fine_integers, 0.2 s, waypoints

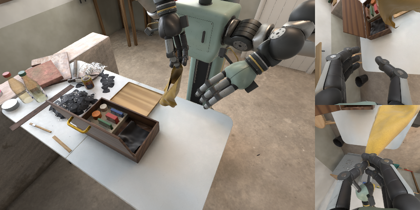R 476 146 402, 15 41 -90, -95 -21 -25, 0, tips 0 -7 145, 23 -5 144, 0 10 149, -23 -1 144. L 513 288 345, 53 -48 -70, -79 3 -61, 37, tips 0 28 145, 23 -26 147, 0 -26 147, -23 -26 147. Base. Camera 885 418 729, -49 -46 -74, -64 77 -4
47629,14616,40199,-21494,16443,1833,0,0,-735,14515,2303,-496,14393,0,969,14894,-2303,-55,14448,51321,28808,34516,-17599,21714,-11551,3707,0,2833,14517,2303,-2639,14694,0,-2644,14651,-2303,-2602,14678,0,0,0

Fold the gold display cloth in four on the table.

47910,14197,40902,-21471,16439,1828,0,0,354,13991,2303,-503,14384,0,-210,14413,-2303,-19,14416,50164,29945,33265,-18439,21180,-12598,3745,0,2948,14497,2303,-2699,14690,0,-2637,14664,-2303,-2635,14672,0,-5,0
